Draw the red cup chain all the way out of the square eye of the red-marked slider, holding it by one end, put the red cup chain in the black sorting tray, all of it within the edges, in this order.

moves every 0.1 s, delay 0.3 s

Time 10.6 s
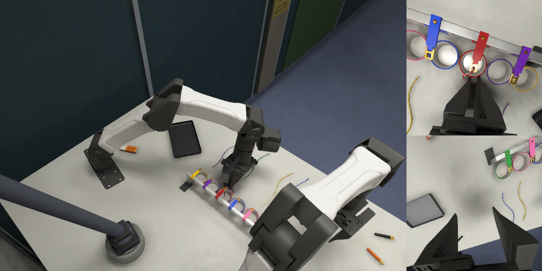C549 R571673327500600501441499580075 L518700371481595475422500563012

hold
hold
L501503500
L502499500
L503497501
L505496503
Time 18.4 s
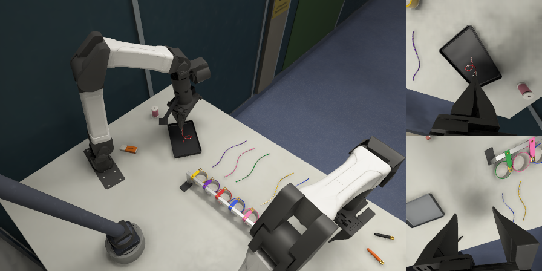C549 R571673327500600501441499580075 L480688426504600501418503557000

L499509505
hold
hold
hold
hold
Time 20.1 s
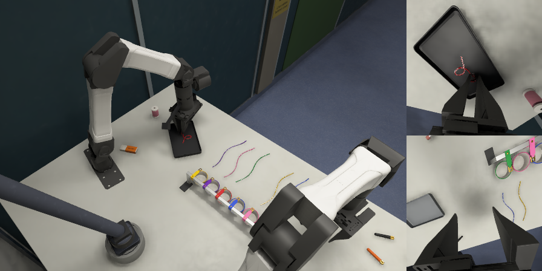C549 R571673327500600501441499580075 L479699431500600500418500558016

L500494501
L500485501
L500475501
L500464501
L499459500501500500540
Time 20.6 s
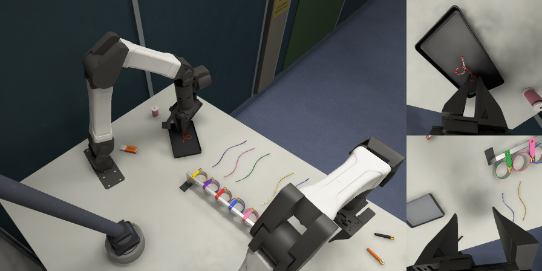C549 R571673327500600501441499580075 L479697431500600499418500558016

L498460500501500500540
L498466500500500500540
L499477500500500501533
L499487500
L499494500
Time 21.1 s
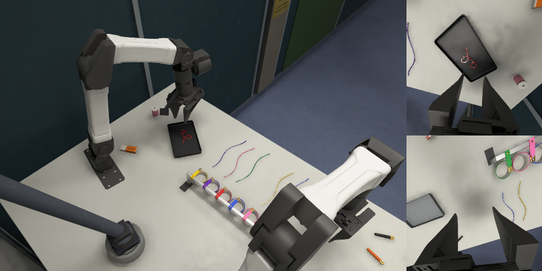C549 R571673327500600501441499580075 L479681431501600500418500558052

hold
L500499501
hold
hold
hold
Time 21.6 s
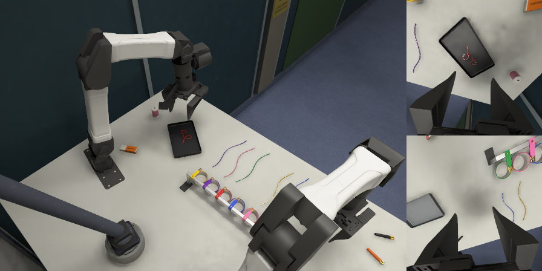C549 R571673327500600501441499580075 L479677431500600500418500558075

hold
hold
hold
hold
hold
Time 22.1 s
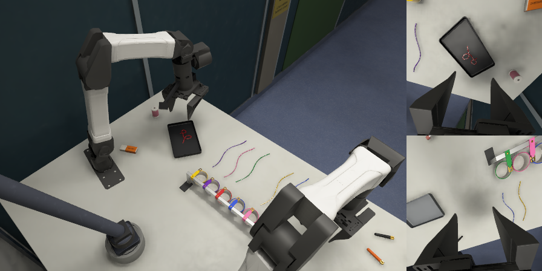C549 R571673327500600501441499580075 L479677431500600500418500558075

hold
hold
hold
hold
hold
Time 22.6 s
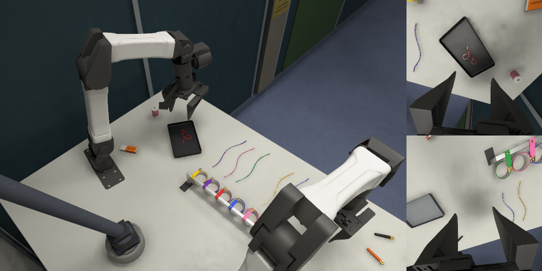C549 R571673327500600501441499580075 L479677431500600500418500558075

done
